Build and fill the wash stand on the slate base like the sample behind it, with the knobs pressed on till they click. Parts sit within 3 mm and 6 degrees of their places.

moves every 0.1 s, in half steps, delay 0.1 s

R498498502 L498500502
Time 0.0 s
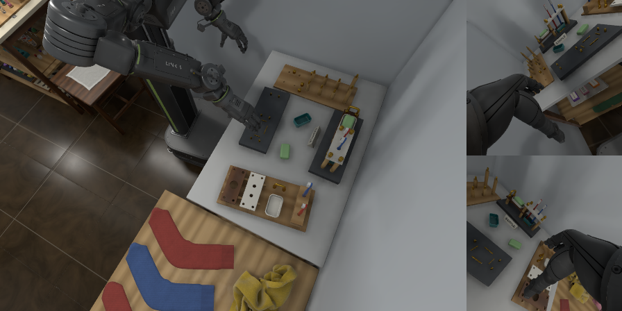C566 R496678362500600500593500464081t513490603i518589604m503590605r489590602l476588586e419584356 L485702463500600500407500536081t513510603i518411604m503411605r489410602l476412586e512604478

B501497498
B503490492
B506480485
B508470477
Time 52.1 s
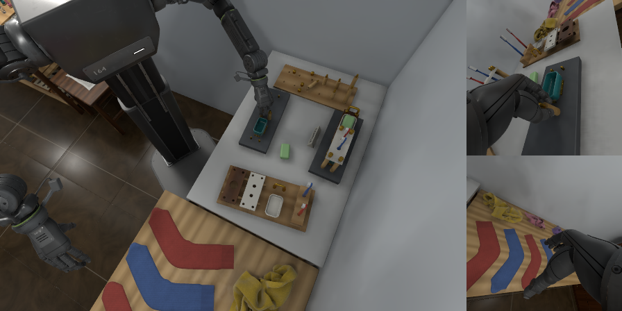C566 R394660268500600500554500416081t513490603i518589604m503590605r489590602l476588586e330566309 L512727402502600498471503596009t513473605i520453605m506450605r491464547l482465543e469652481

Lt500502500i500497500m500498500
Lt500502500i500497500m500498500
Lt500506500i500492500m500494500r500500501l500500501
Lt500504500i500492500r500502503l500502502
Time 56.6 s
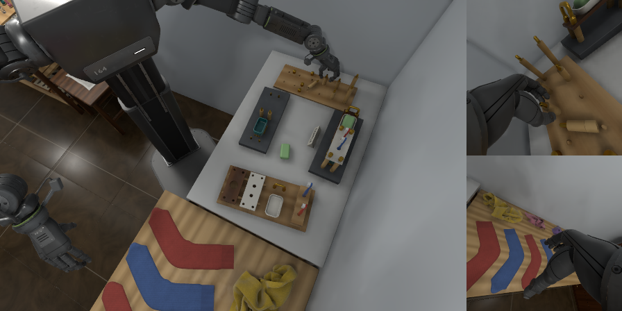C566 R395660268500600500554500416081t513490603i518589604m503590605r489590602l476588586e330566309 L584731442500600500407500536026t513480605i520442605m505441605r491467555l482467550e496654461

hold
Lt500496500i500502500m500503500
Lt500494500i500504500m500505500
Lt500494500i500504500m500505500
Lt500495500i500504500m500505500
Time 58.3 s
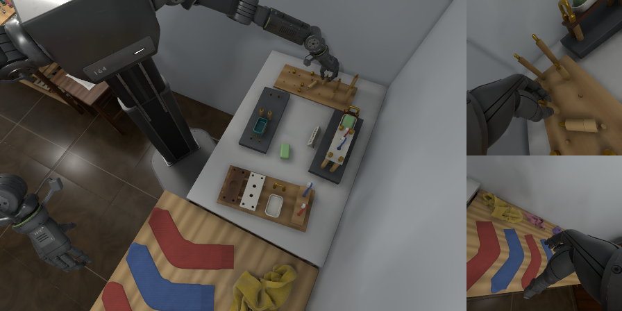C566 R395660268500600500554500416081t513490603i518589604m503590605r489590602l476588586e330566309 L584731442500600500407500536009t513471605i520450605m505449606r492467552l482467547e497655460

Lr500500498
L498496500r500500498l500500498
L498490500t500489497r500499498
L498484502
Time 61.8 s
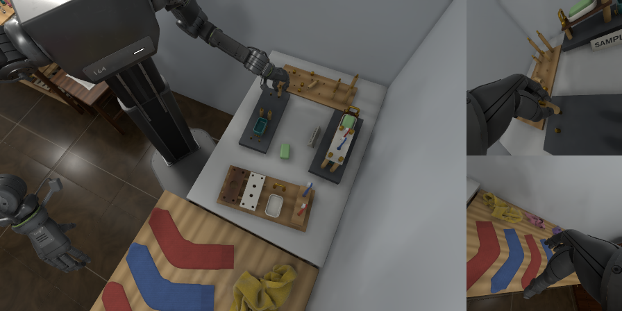C566 R394660268500600500554500416081t513490603i518589604m503590605r489590602l476588586e330566309 L532723424502600501403502474009t513471605i520450605m505450605r492464547l481465543e450668465

L498512502
L500512502
L498512502
L500512502
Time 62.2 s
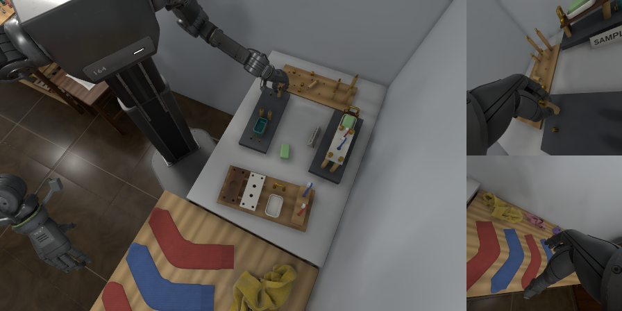C566 R394660268500600500554500416081t513490603i518589604m503590605r489590602l476588586e330566309 L532726424502600501403502474009t513471605i520450605m506450605r492464547l481465543e451668465

L498512502
L500512502
L498510502
hold
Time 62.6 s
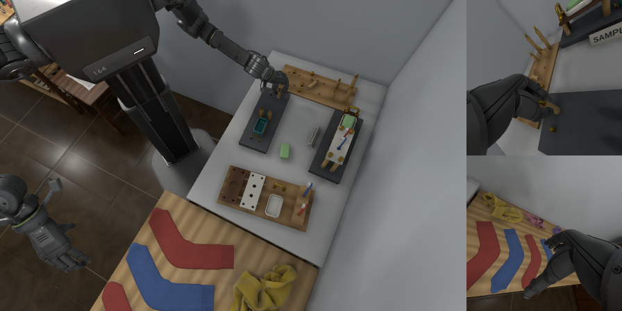C566 R394660268500600500554500416081t513490603i518589604m503590605r489590602l476588586e330566309 L532728425502600501403502474009t513471605i520450605m506450605r492464547l481465543e450669464

L498504502
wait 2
L500502502t500494498i500502499m500504498
L500500502t500499500i500500501m500500501
L500498502t500501500i500499500m500499500
Lt500501500i500498500m500499500
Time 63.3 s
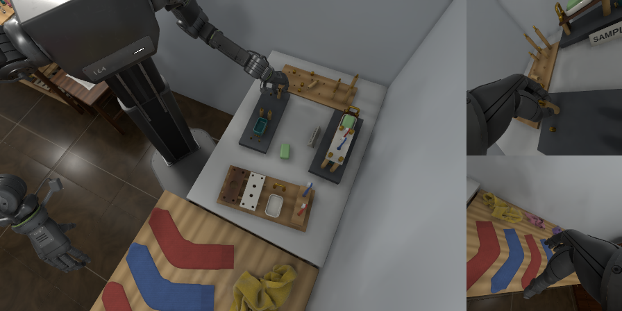C566 R394660268500600500554500416081t513490603i518589604m503590605r489590602l476588586e330566309 L532728425502600501403502474011t513472605i520449606m506449606r492464547l481465543e450669464

L500488502t500502499i500498499m500498499
L498476502t500502500i500497500m500497500
L498456502t500507500i500494500m500494500r500500502l500501503
L499444504t500503500i500498500m500498500r500501503
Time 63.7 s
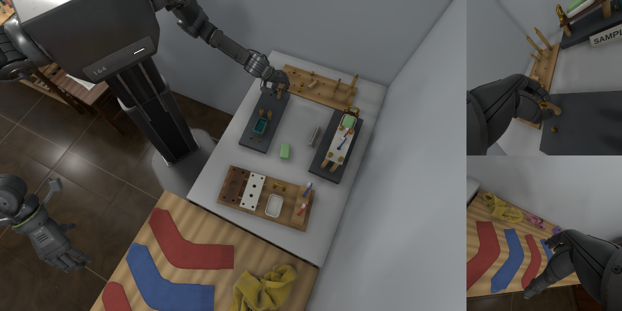C566 R394660268500600500554500416081t513490603i518589604m503590605r489590602l476588586e330566309 L532726425502600501403502474016t513475605i520446605m506446605r492464547l481465543e450668465

L504436512t500507500i500494500m500494500r500502506l501502505
L512436522t500510500i500490500m500490500l500501503e513480530
L518434536t500515500i500485500m500485500r500500503l500500502
L522434545t500517500i500483500m500483500r500500502l500500501
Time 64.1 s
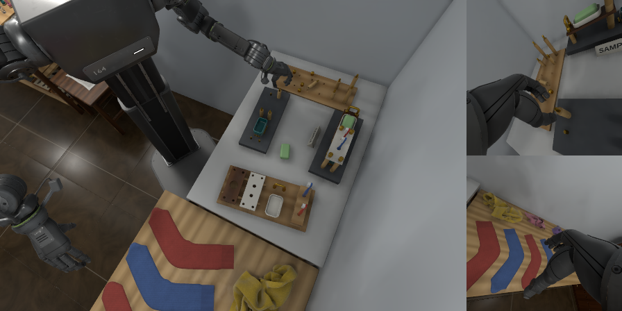C566 R394660268500600500554500416081t513490603i518589604m503590605r489590602l476588586e330566309 L533715427502600501403502474035t513484605i520437605m506436605r492466553l482467548e451666468

L521446541t500518500i500482500m500482500l501500501
L516464534t500518498i500486500m500482500r500500502l501501502
Li500491500l500500501
L504494510i500494498l500500501
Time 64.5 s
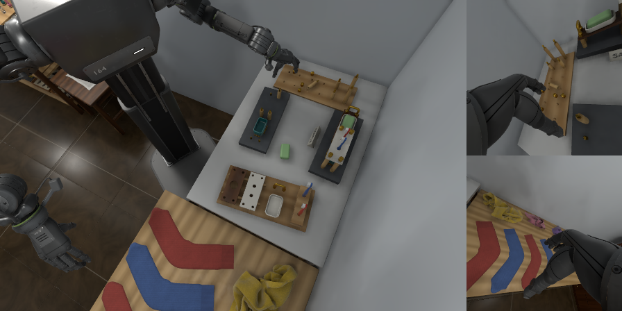C566 R394660268500600500554500416081t513490603i518589604m503590605r489590602l476588586e330566309 L537707433501600501403502474080t513506604i520415606m506414606r492466555l482467549e453662473

hold
Li500497499
hold
hold
hold
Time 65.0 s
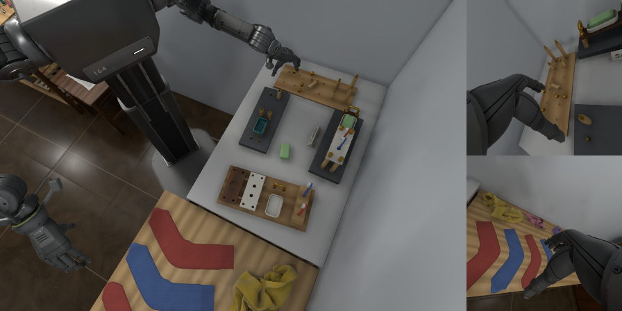C566 R394660268500600500554500416081t513490603i518589604m503590605r489590602l476588586e330566309 L537707433502600501403502474081t513510603i520412605m506410606r492466555l482467550e454662474

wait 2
Li499499500m499504500
Li497499500m498522497
Li495500499m499543482
Li494500500m500545462
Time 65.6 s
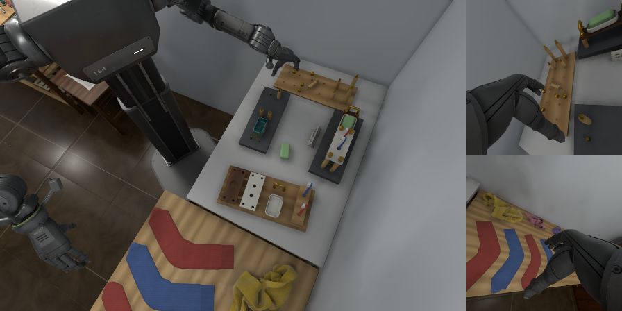C566 R394660268500600500554500416081t513490603i518589604m503590605r489590602l476588586e330566309 L537707433502600501403502474079t513510603i518411604m504426604r492466555l482467550e454662474

Lm501528466
Lm500508479
Lm501502491
hold
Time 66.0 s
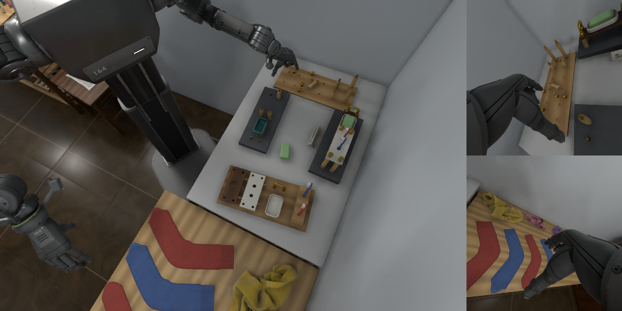C566 R394660268500600500554500416081t513490603i518589604m503590605r489590602l476588586e330566309 L537707433502600501403502474061t513510603i513411604m505463566r492466555l482467550e454662474

Lm500500497
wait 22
L500496502500504500500
L505492503502508500500
L513494504504516499500
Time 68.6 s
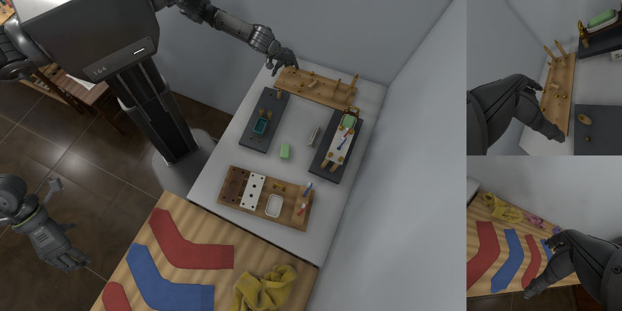C566 R394660268500600500554500416081t513490603i518589604m503590605r489590602l476588586e330566309 L537706433502600501403502475061t513510603i513411604m505463562r492466555l482467550e454661474

L525500506508526497500t500493501i500507501
L536508506512536496500t500487501i500513501
L544516507513542496500t500485501i500515501
L546522509513546496500t500487500i500514500e550462530
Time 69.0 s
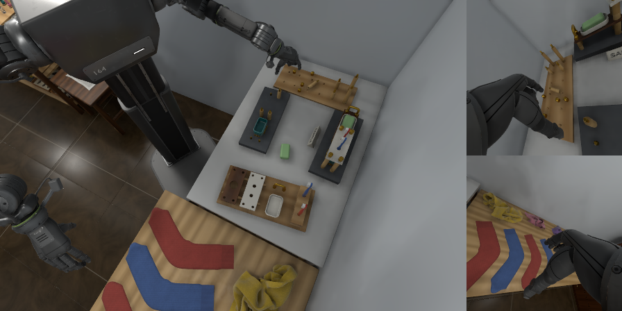C566 R394660268500600500554500416081t513490603i518589604m503590605r489590602l476588586e330566309 L541706434503600505401504488050t513504604i513419605m505463562r492466555l482467550e457659477

L544524509513546496500t500487500i500513500
L544526509513548496500t500487500i500512500
L542526507513548496500t500498500i500502500
L542528507513548496500t500495499i500504499m500500499r500500499l500500499
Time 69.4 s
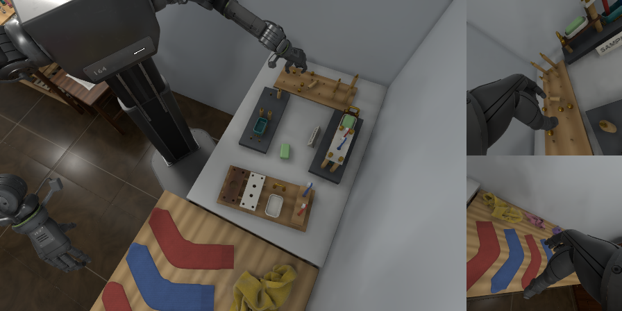C566 R395660268500600500554500416081t513490603i518589604m503590605r489590602l476588586e330566309 L549710435507599512401506515025t513487605i513436605m505463562r492466555l482467550e466652482

L540528508513546496500t500499500i500504500m501500500r499500500l501500500
L540530510513546496500t500497500
L542532509513546496500t499497500m500500501r500500501l500500501
L544536509515548495500t500497500i500502500
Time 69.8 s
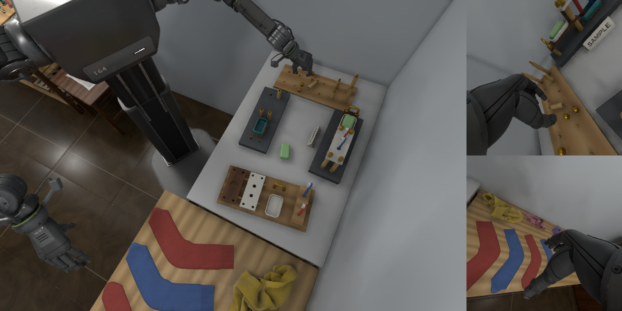C566 R394660268500600500554500416081t513490603i518589604m503590605r489590602l476588586e330566309 L556715436514598517409505542020t513484604i513440605m506463562r491466555l482467550e475646484

L546540509515548495500t500493499i500506499m500500498r500500498l500500499
L548544510513546496500t500501500i499500500m500501500r500500499l501500500
L547546513512540496500t500497500i500503500l500500499
L536542512510532496500t500501501i500497501m500500501r500500501l500500501
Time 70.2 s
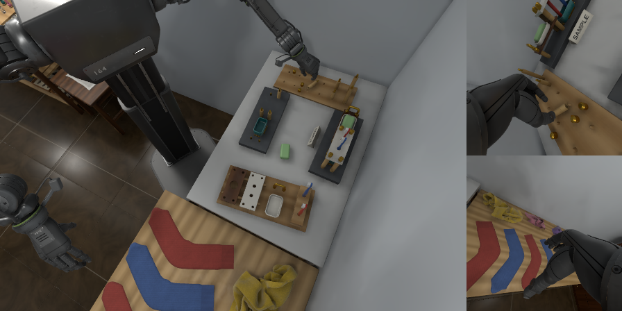C566 R395660268500600500554500416081t513490603i518589604m503590605r489590602l476588586e330566309 L565724438522595521427502568014t513480604i513443605m505464562r492466555l482467550e492637480

L526534512508524497500i500498500
L514522510
L507514507
hold
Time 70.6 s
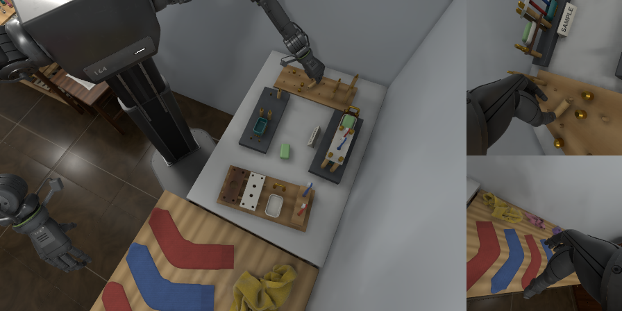C566 R395660268500600500554500416081t513490603i518589604m503590605r489590602l476588586e330566309 L570729440526594521436500577015t513480605i513442605m505463562r492466555l482467550e498636476

hold
L498500500
L498500500
hold
hold
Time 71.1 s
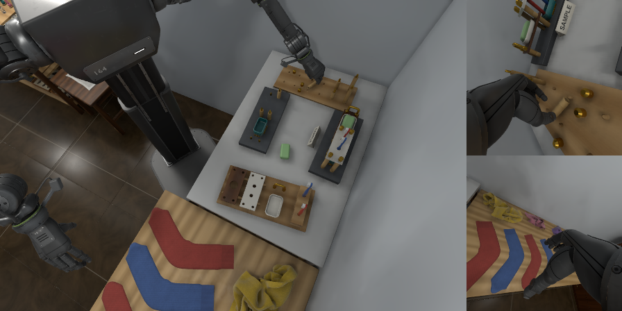C566 R395660268500600500554500416081t513490603i518589604m503590605r489590602l476588586e330566309 L571730440526594521437500577015t513480605i513441605m505463562r492466556l482467551e499636475

hold
L498506502500502500500
L499516506500504500500
L503528508
L506536509
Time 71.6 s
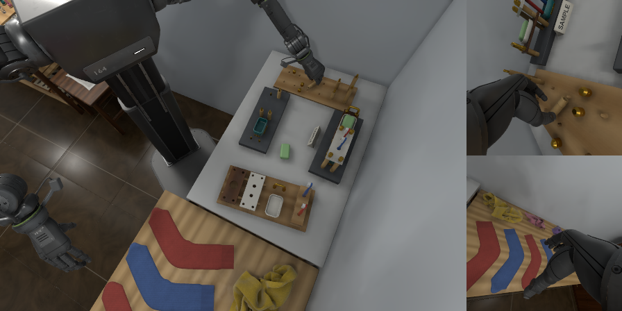C566 R395660268500600500554500416081t513490603i518589604m503590605r489590602l476588586e330566309 L571733440527594521438500578015t513480605i513441605m505463562r492466556l482467551e500637473

L508536509
L508530509
hold
hold
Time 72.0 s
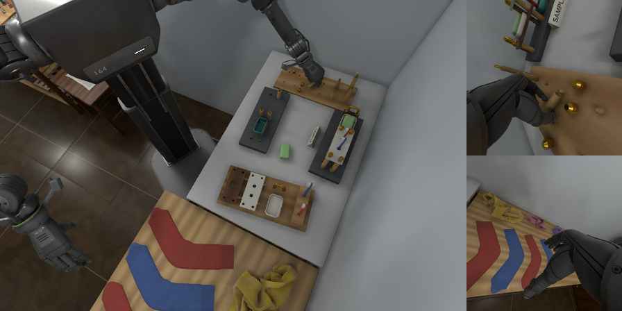C566 R395660268500600500554500416081t513490603i518589604m503590605r489590602l476588586e330566309 L572738442527594521438500578015t513480605i513441605m505463562r492466556l482467551e502640470

hold
Lt500496499i500502500
Lt500494500i500504500
hold
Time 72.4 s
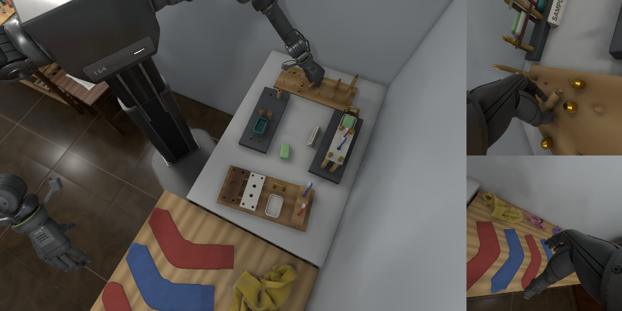C566 R394660268500600500554500416081t513490603i518589604m503590605r489590602l476588586e330566309 L572738442527594521438500578012t512478605i513443605m505463562r492466556l482467551e502640469

Lt500495500i500504500
Lt501494499i500504500
Lt501493499i500504500
Li500505500
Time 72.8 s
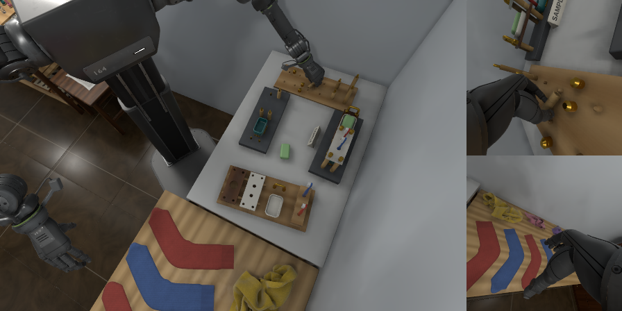C566 R395660268500600500554500416081t513490603i518589604m503590605r489590602l476588586e330566309 L572738442527594521438500578006t512474605i513447605m505463562r492466556l482467551e502640469

Lt500498499i500502499l500500499
Lt501494498i501506498m500500498r500500498l500500498
Lt501492497i501508497m500500497l501500498
Lt501495499i501506499r500500497l501500498
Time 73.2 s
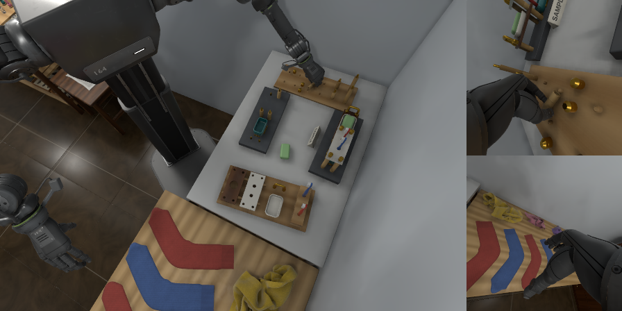C566 R395660268500600500554500416081t513490603i518589604m503590605r489590602l476588586e330566309 L572738442527594521438500578005t512472604i513447605m505463561r492466554l482467549e502640469

Lt500497499i501504499m500500497l501500498
Lr500500498l500500498
Lm500500498r500499498
Ll500499499
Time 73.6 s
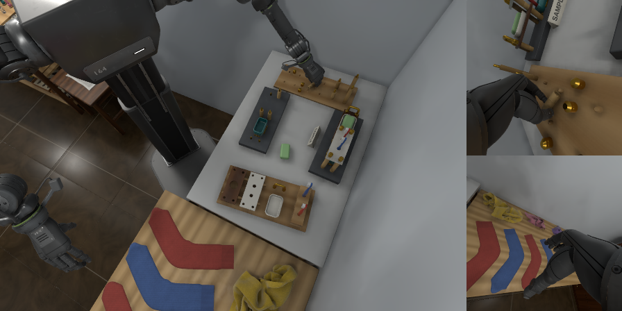C566 R395660268500600500554500416081t513490603i518589604m503590605r489590602l476588586e330566309 L572738442527594521438500578005t512473604i513448605m506463558r492466552l482467547e502640469

hold
hold
L498490502
L498480500
L498472498500498500500
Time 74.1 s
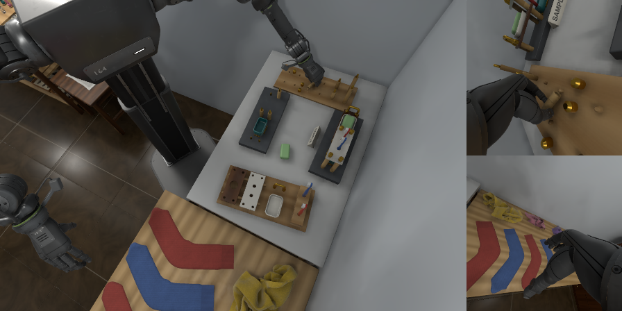C566 R395660268500600500554500416081t513490603i518589604m503590605r489590602l476588586e330566309 L572738442527594521438500578005t512473604i513448605m506463557r492465551l482466546e502640469

L494470491500494500500
L488476474502486500500
L478484451502478500500
L468490430502468500500
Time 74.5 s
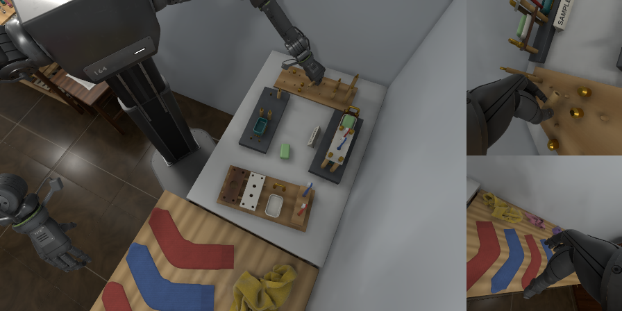C566 R395660268500600500554500416081t513490603i518589604m503590605r489590602l476588586e330566309 L571733438525594523433499574005t512473604i513448605m506463557r492465551l482466546e497641473

L464494417500460498500
L461498411500454498500
L461500409500452498500e436598432
L461500409502452498500e450588419
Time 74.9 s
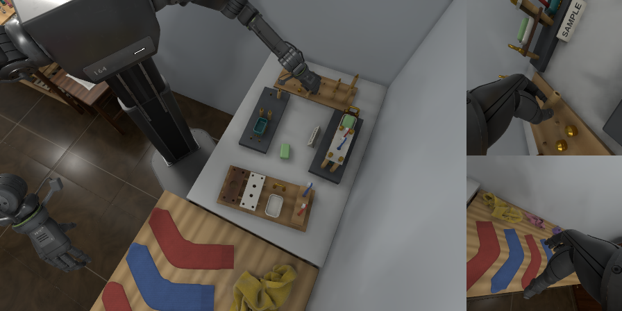C566 R395660268500600500554500416081t513490603i518589604m503590605r489590602l476588586e330566309 L565733426520594528419500558005t512473604i513448605m506463557r492465551l482466546e487654470

L461502409502452498500e459576410
L460504407502452498500
L460506407500454498500
L463508411500458500500
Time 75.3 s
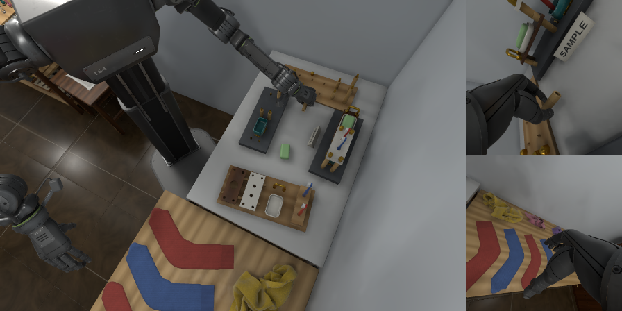C566 R395660268500600500554500416081t513490603i518589604m503590605r489590602l476588586e330566309 L558734410512594533406500533005t512473604i513448605m506463557r492465551l482466546e479668455

L467508420500464500500
L474510443500474500500
L485512468500482500500
L494512487
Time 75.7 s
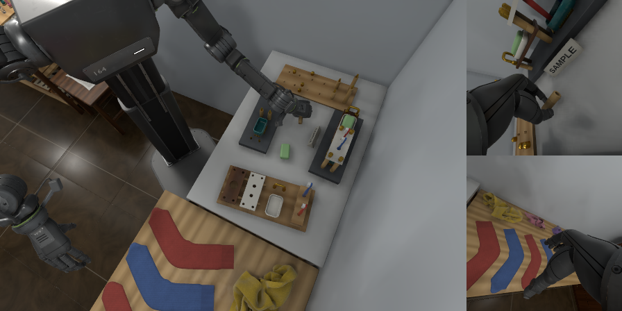C566 R394660268500600500554500416081t513490603i518589604m503590605r489590602l476588586e329566309 L553735398505594535401500514005t512473604i513448605m506463557r492465551l482466546e476675439

L497512496
hold
L498504502
hold
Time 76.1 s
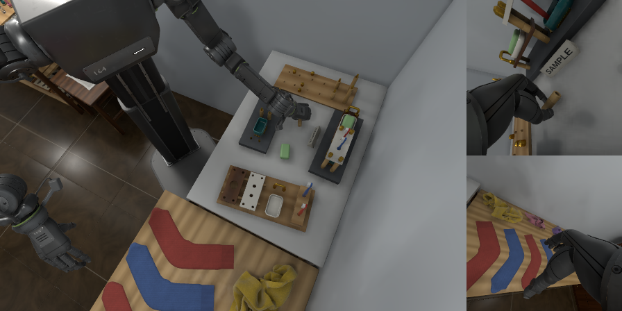C566 R394660268500600500554500416081t513490603i518589604m503590605r489590602l476588586e329566309 L552737396504594535401500511005t512473604i513448605m506463557r492465551l482466546e476676436

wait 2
L500500502
L500500502500496500500
L502502502498494500500
hold
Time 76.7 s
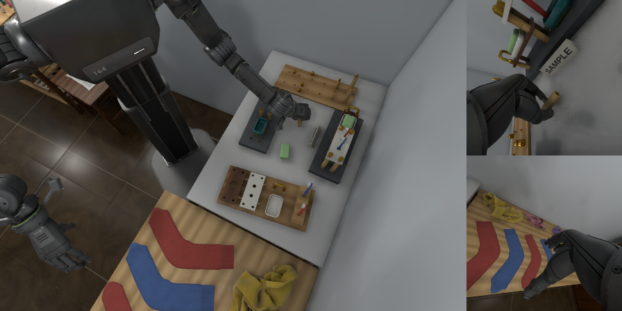C566 R394660268500600500554500416081t513490603i518589604m503590605r489590602l476588586e329566309 L552737397504594535401500510005t512473604i513448605m506463557r492465551l482466546e475676436

L500504502
L500506502
L498510502
L498512502
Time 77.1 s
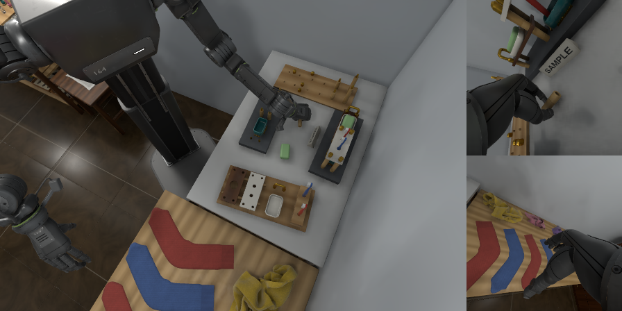C566 R394660268500600500554500416081t513490603i518589604m503590605r489590602l476588586e329566309 L553738397503594534400500509005t512473604i513448605m506463557r492465551l482466546e476676435

L498512502
L500512502t502496499i500504499
L500510502
hold
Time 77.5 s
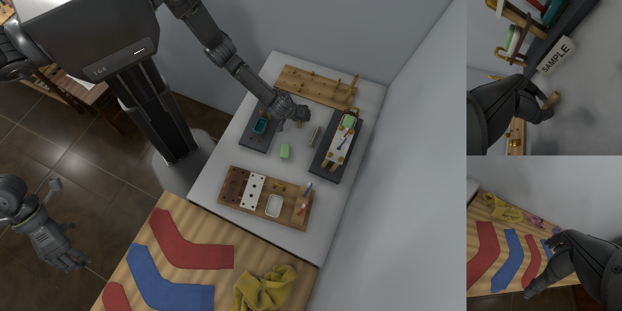C566 R394660268500600500554500416081t513490603i518589604m503590605r489590602l476588586e329566309 L553740397503594534400500508005t513473604i513448605m506463557r492465551l482466546e476676434

L498500502
hold
hold
hold
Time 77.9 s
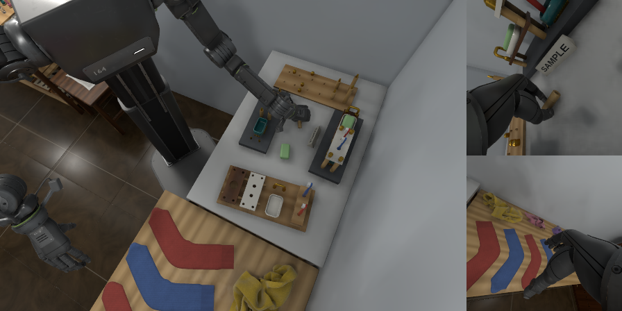C566 R394660268500600500554500416081t513490603i518589604m503590605r489590602l476588586e329566309 L553741397503594534400500509005t513473604i513448605m506463557r492465551l482466546e476676434

hold
Lt500496499
hold
L500500500t500498500i500502500
Lt500501500i500499500
hold
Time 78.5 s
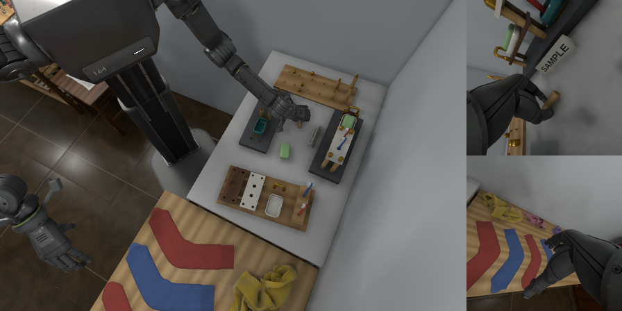C566 R394660268500600500554500416081t513490603i518589604m503590605r489590602l476588586e329566309 L553741397503594534400500509005t513473604i513448605m506463557r492465551l482466546e476676434

Lt500502500i500498500
Lt501502500i500497500
Lt501503500i500496500
Lt501503500i500496500
